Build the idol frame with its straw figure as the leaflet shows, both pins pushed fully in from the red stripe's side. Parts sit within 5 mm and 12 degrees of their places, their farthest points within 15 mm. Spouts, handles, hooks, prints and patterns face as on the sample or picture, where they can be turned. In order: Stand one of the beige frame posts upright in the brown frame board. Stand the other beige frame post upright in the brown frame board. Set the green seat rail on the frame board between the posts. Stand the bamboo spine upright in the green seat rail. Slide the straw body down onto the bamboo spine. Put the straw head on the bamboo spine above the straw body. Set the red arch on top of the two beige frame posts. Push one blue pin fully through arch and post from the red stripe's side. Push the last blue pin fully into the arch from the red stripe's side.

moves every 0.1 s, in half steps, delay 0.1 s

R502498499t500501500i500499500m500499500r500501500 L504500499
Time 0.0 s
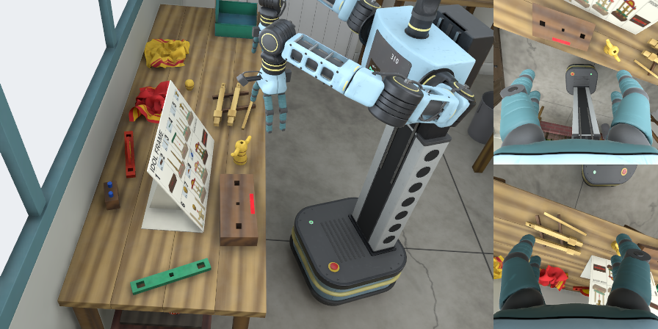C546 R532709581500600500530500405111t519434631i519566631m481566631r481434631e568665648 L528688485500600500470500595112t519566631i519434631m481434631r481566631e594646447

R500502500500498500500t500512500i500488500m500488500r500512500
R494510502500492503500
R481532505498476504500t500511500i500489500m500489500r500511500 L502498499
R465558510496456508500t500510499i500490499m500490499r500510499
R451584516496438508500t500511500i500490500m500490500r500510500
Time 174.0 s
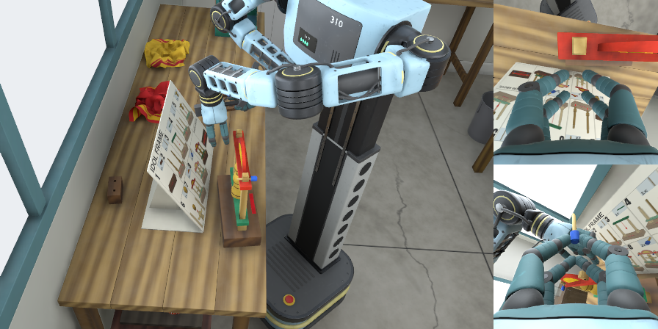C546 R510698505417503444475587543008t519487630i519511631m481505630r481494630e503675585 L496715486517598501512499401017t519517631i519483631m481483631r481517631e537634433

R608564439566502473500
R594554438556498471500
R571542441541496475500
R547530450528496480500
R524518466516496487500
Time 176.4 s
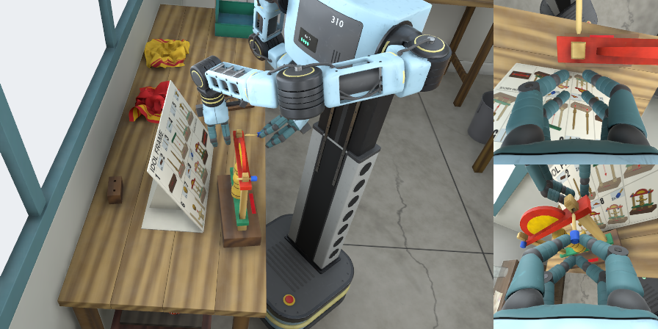C546 R529715487423550460495558582008t519487630i519511631m481505630r481494630e530688573 L498715485517599502512499401017t519517631i519483631m481483631r481517631e538633433

R492500499 L513498500
R492500499
L506500501
hold
hold
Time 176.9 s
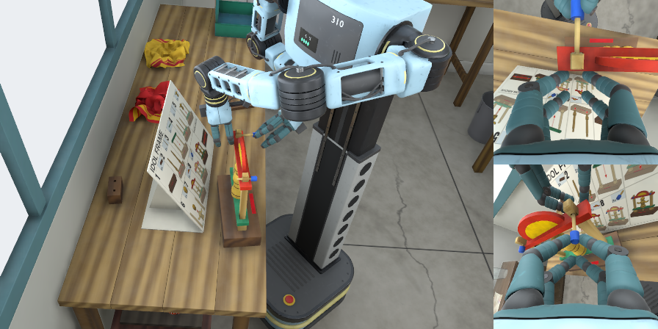C546 R527715487424550460495558582008t519487630i519511631m481505630r481494630e529688574 L500715485518598502512500401017t519517631i519483631m481483631r481517631e538633431

Rt500509497i500483492
hold
Rt500512495i500480490m500484491r500516491
R493498498t500516493i500474486m500478487r500522487 L506500501
R485498497t500517492i500474485m500477486r500523486 Lt500501500
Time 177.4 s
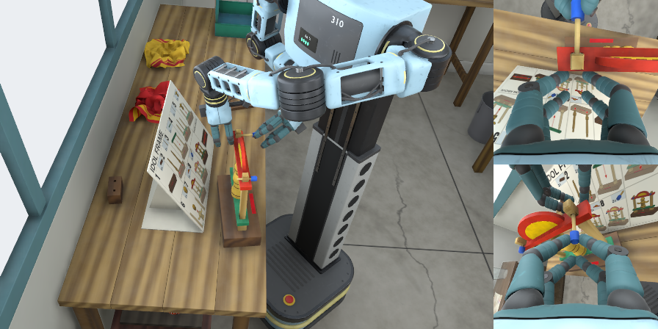C546 R527715487424550460495558582008t518487630i519511631m481505630r481494630e529688574 L500715485518598502512500401017t518517631i519483631m481483631r481517631e538633431

R479498496 L507500499
R475500497i500474485
R472500497t500516493 L508498501
R472500497 L508498501500502500500t501501500
R473500496 L511500501
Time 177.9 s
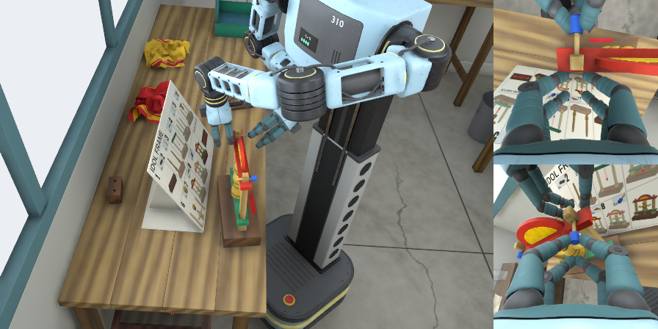C546 R523715487424550460495558582007t518487630i519511631m481505630r481495630e527688574 L500715485517598502512500401018t518517631i519483631m481483631r481517631e538633431

R476500496 L512500503
R479500496 L514498502
R482500497 L517498502
R482500497
R485500497 L515500503
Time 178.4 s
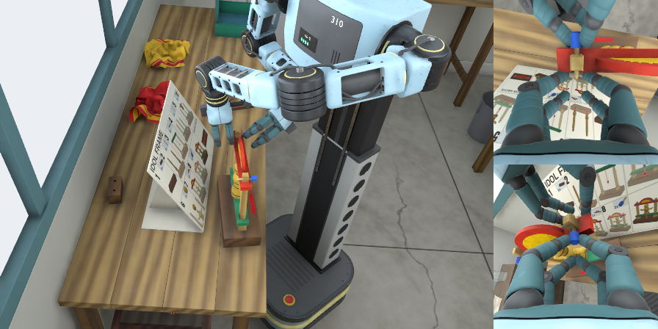C546 R520715486424551460496558582007t518487630i519510630m481505630r481495630e525687575 L500714485516599502512500401018t518517631i519483631m481483631r481517631e538633431

R497500500 L512500503
R510500502 L511500504t501501501
R511502501 L510500502i500499501
hold
R506500501
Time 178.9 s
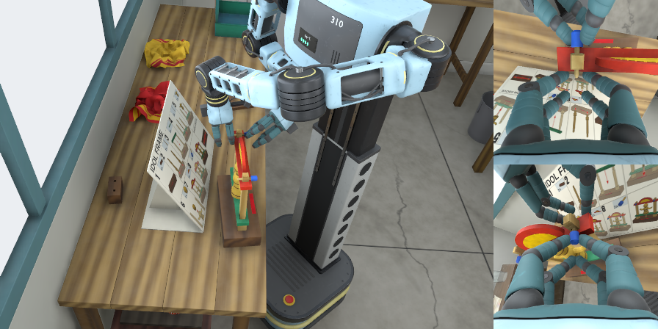C546 R521715486423550460495558581007t518487630i519510630m481505630r481495630e525687574 L500715486517598502512500401018t519517631i519483631m481483631r481517631e538633431

hold
hold
Rt500513495i500480490m500482490r500518490 L494496499t500506500i500494500m500495500r500505500
Rt500504498i500493497m500494497r500506497 L482488494t500508500i500492500m500494500r500506500
Rt500499500i500501500m500501500r500499500 L464460475t500508500i500494500
Rt500497500i500503500m500503500r500497500 L448432452t500502500i500498500
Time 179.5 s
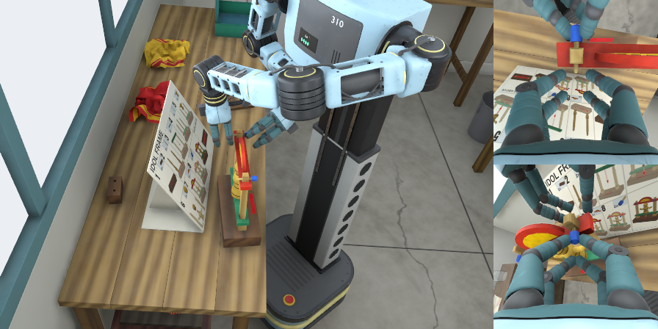C546 R521715486423550460495558582009t518486630i519511630m481506630r481494630e525688575 L499713485518598502511500401029t519523631i519477632m481479631r481521631e538633431

Rt500495500i500505500m500505500r500495500 L443408435
Rt500487500i500513500m500516500r500484500 L446404433
R510500500m500516501r500484501 L462424446
R520500502t500495501m500513501 L478450466
R539500504i500504500 L492474483
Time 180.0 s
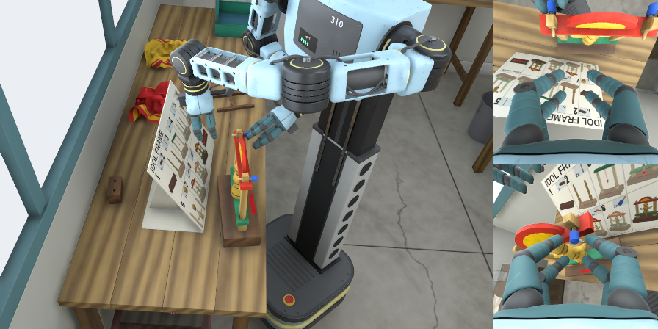C546 R521715486424550460495558582033t518473630i519523631m481520631r481480631e525688575 L487696473518598502511500401031t519524631i519476632m481477631r481523631e538625428

R552498507m500503500r500497500
R551498506m500502500
R537498504
R521500501
hold
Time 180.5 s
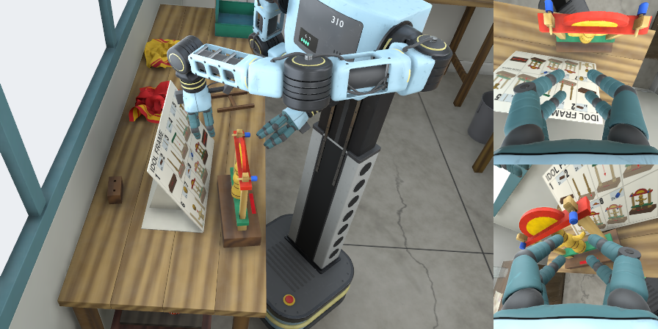C546 R530715487423550460495558582033t518475631i519525631m481525631r481475631e531688574 L486694471518598502512500401031t519524631i519476632m481477631r481523631e539624428

hold
hold
hold
R511500501t501494500i500506501m500506500r500494500
R522500502t501492500i500508501m500508500r500492500
R544500503i500507500
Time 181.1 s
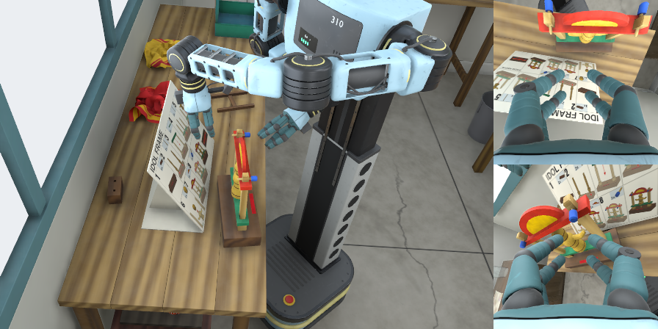C546 R531715488424550460495558582035t518474631i519526631m481526631r481475631e531688573 L486694471518598502512500401031t519524631i519476632m481477631r481523631e539624428

R559500507t500496500r500495500
R556498506
R542498505i500501500
R524500501
R511500501
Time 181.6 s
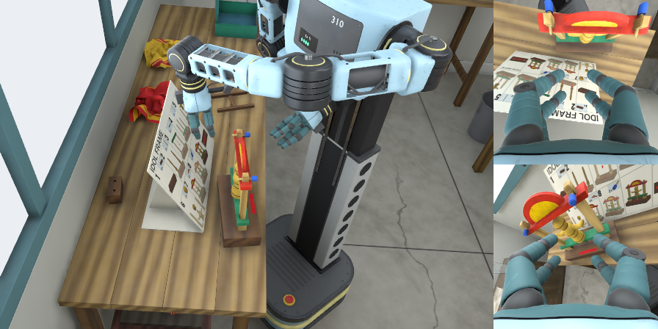C546 R541715489423550460495558582049t519467631i519533631m481532631r481467631e538688572 L486694471518598502512500401031t519524631i519476632m481477631r481523631e539624428

hold
hold
hold
hold
hold
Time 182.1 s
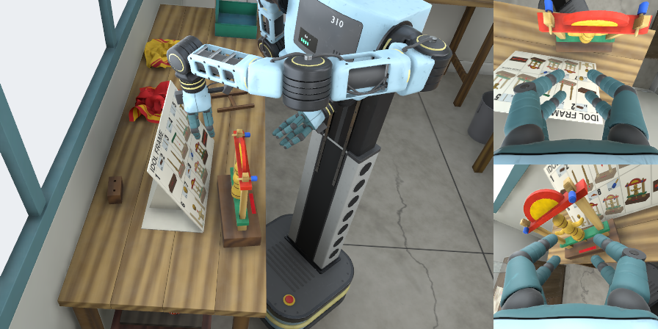C546 R542715489424550460495558582049t519467631i519533631m481532631r481467631e538688572 L486694471518598502512500401031t519524631i519476632m481477631r481523631e539624428

hold
hold
hold
hold
hold
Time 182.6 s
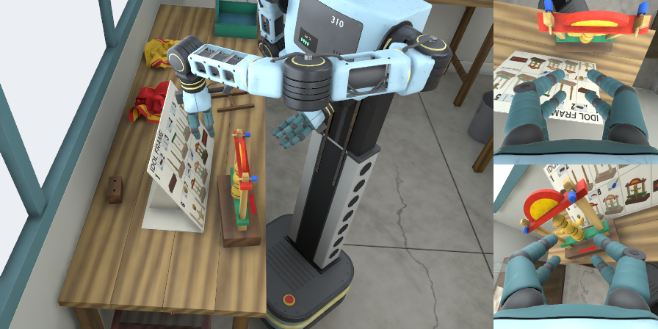C546 R542715489424550460495558582049t519467631i519533631m481532631r481467631e538688572 L486694471518598502512500401031t519524631i519476632m481477631r481523631e539624428

done
